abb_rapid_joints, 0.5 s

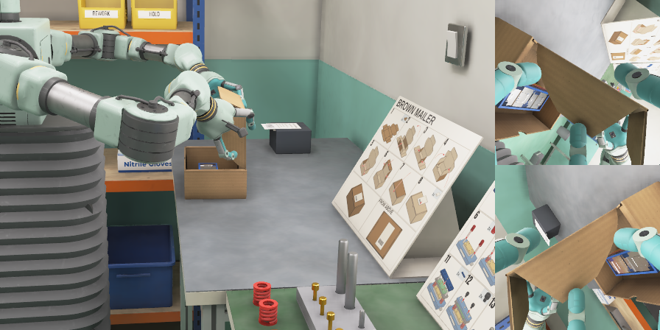R joints 74 44 -80 123 -146 54 72, 532 -29 912, 53 65 -54, -81 18 -56, 75, tips 0 -45 146, 39 22 146, -41 22 147. L joints 82 66 -88 103 -70 42 -7, 554 226 913, 41 -73 -55, 82 4 56, 75, tips 0 45 146, 39 -22 146, -41 -23 147. Torso joints 267. Base. Camera 287 -1612 1288, 17 95 -27, 99 -17 2
T_ROB_R: MoveAbsJ [74.4,43.8,-79.7,122.9,-145.7,53.6,72.1], vmax, fine, tool0;
T_ROB_R: g_MoveTo 74.8;
T_ROB_R: Set_thumb [0.0,-45.0,146.5];
T_ROB_R: Set_index [38.5,22.4,146.4];
T_ROB_R: Set_middle [-40.9,22.5,146.6];
T_ROB_L: MoveAbsJ [82.1,66.1,-88.2,102.6,-69.9,42.1,-7.0], vmax, fine, tool0;
T_ROB_L: g_MoveTo 74.8;
T_ROB_L: Set_thumb [0.0,45.0,146.3];
T_ROB_L: Set_index [38.8,-22.0,146.3];
T_ROB_L: Set_middle [-40.8,-22.6,147.0];
Set_torso [267.2];
Set_base [0.0,0.0,0.0];

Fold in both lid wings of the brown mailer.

T_ROB_R: MoveAbsJ [74.4,43.9,-79.7,123.1,-145.8,53.8,72.2], vmax, fine, tool0;
T_ROB_R: g_MoveTo 74.9;
T_ROB_R: Set_thumb [0.0,-45.1,146.5];
T_ROB_R: Set_index [38.8,22.5,146.4];
T_ROB_R: Set_middle [-39.9,22.8,146.6];
T_ROB_L: MoveAbsJ [82.1,66.1,-88.3,102.6,-69.9,42.0,-6.9], vmax, fine, tool0;
T_ROB_L: g_MoveTo 74.4;
T_ROB_L: Set_thumb [0.0,45.5,146.5];
T_ROB_L: Set_index [39.1,-22.1,146.3];
T_ROB_L: Set_middle [-38.9,-22.5,146.9];
Set_base [0.0,0.1,0.0];
